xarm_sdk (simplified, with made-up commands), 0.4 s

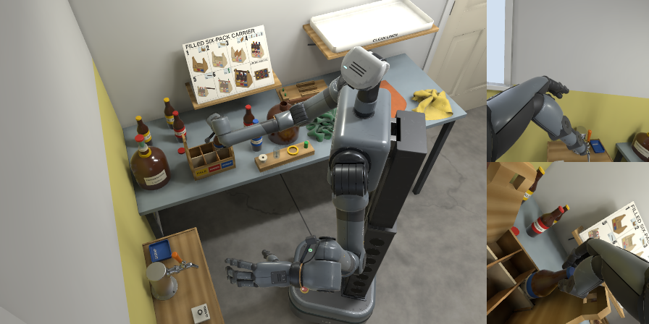R 666 -272 196, -8 -33 -94, 73 -67 17, 21, tips 17 27 124, 25 64 125, 6 65 125, -14 43 56. L 312 513 554, 70 -46 -55, -69 -64 -34, 96, tips 17 13 122, 29 -106 123, 6 -107 125, -18 -107 121. Base. Camera 153 973 1565, 19 -61 -77, -97 -24 -6
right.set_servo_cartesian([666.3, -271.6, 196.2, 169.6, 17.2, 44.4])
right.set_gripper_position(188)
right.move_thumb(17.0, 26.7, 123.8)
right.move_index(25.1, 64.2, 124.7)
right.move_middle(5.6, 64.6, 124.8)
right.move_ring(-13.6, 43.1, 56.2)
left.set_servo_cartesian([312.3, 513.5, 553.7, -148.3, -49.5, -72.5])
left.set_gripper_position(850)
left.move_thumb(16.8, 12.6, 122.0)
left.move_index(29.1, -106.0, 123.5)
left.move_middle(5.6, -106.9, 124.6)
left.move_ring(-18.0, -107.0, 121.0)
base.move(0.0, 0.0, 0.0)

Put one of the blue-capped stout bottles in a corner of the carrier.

right.set_servo_cartesian([666.0, -272.4, 194.7, 169.8, 17.3, 44.4])
right.set_gripper_position(266)
right.move_thumb(17.1, 21.2, 123.7)
right.move_index(25.7, 70.8, 124.8)
right.move_middle(5.6, 71.1, 124.9)
right.move_ring(-13.5, 42.1, 58.2)
left.set_servo_cartesian([312.4, 513.1, 553.9, -148.3, -49.4, -72.5])
